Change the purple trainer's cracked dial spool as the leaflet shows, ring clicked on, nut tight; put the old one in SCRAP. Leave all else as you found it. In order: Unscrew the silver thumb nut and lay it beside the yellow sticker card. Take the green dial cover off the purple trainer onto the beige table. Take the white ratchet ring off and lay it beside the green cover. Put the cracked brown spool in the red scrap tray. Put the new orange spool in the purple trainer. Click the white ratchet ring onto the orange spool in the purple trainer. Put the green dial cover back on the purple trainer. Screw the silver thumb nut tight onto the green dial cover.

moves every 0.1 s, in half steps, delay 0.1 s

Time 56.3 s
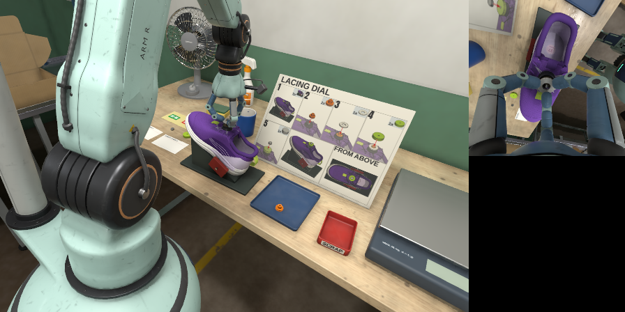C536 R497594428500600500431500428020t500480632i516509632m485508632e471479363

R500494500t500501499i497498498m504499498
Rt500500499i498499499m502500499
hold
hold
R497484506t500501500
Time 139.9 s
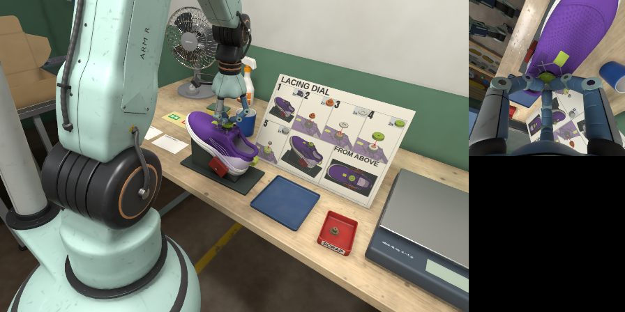C536 R497594428500600500562500579009t500488632i511507632m489506632e471479363

R500500500500608500500
R500500500502608499500
R500500500502608499500
R500500500500608500500
R500500500500606500500
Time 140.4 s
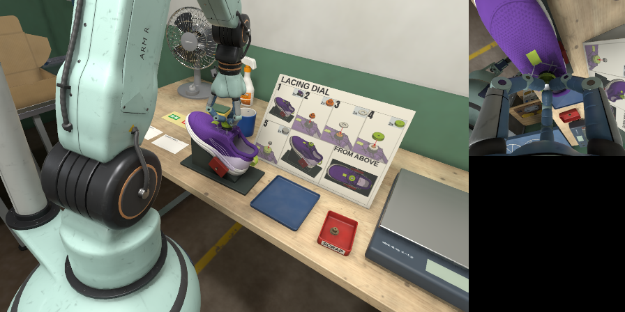C536 R497594428500600500599500489009t500488632i511506632m490507632e471479363

R501500502500606500500
R501500502500582500500i477489479m518486480
R501500502500540500500
hold
Ri475491478m517484480
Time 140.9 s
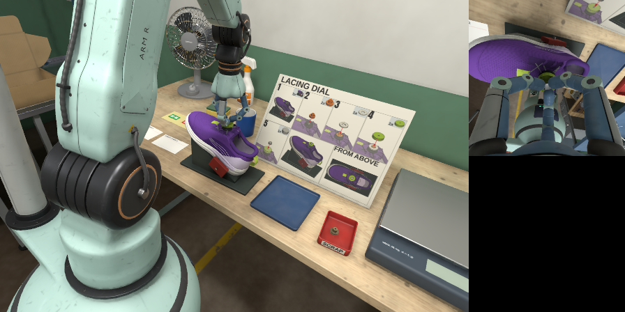C536 R497594428500600500563500423009t500488632i513504633m492509632e471479363

hold
Rt500508494i486495490m510491491
Rt500499500i499500500m501500500
Rt500498500i502501500m498501500
Rt500496500i504502500m496502500
R500502500t500489502i509506500m490505500
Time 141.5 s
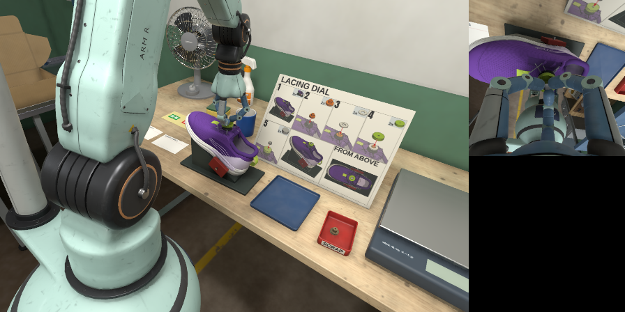C536 R497594428500600500563500423010t500487632i513504633m491509633e471479363

Rt500482500i514510500m481508499
Rt500486500i511509500m485506500
Rm491503500
Rm498500500
hold
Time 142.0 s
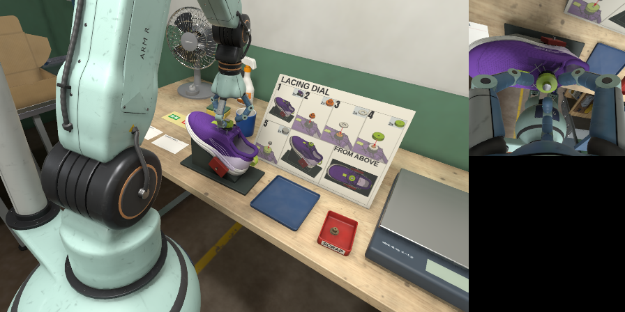C536 R497594428500600500563500422045t500469632i526514633m474516632e471479363

R500492500i500501500m500499500
R500478500
R500462500
R500448500
R500436500
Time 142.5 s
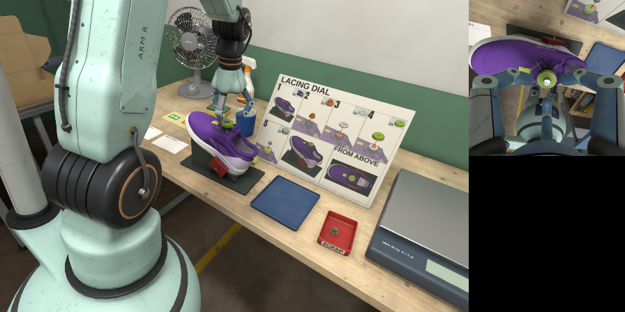C536 R497589428500600500563500423046t500468633i527515633m473515632e470478361

R500428500
R499428498
R500434500
R501442502
R500454500
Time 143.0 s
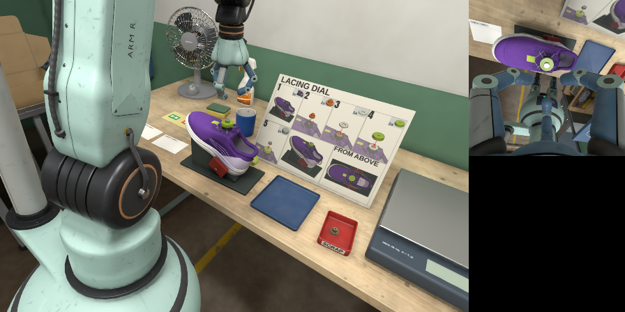C536 R497571428500600500563500423046t500468633i527515633m473515632e467474353

R500468500
R500486500
hold
hold
hold
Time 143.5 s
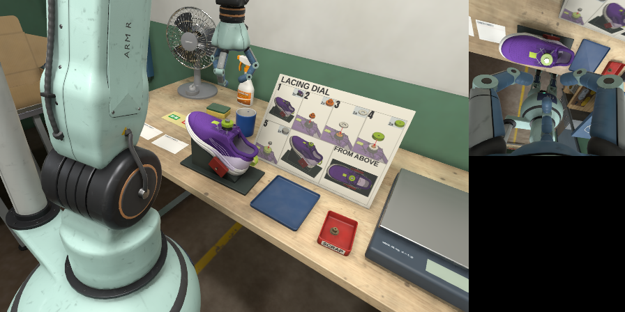C536 R497564428500600500563500423046t500468633i527515633m473515632e466474351

hold
hold
hold
hold
hold
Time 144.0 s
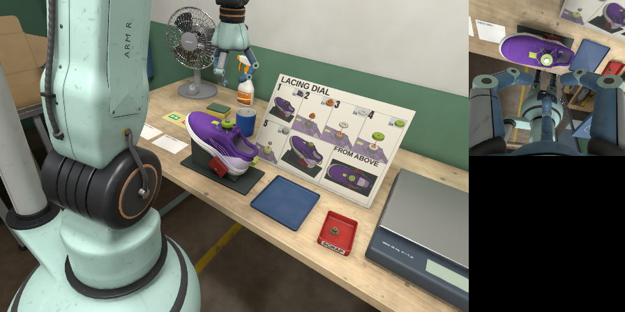C536 R497564428500600500563500423046t500468633i527515633m473515632e466474351

hold
hold
hold
hold
hold
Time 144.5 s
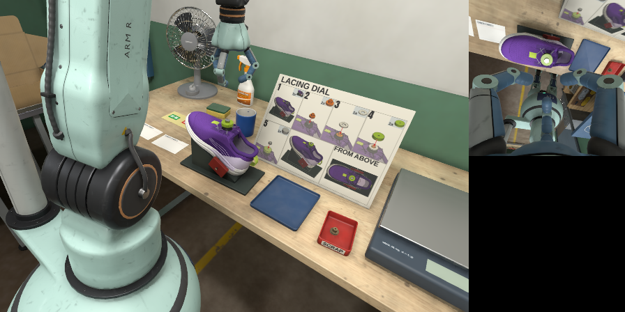C536 R497564428500600500563500423046t500468633i527515633m473515632e466474351

done
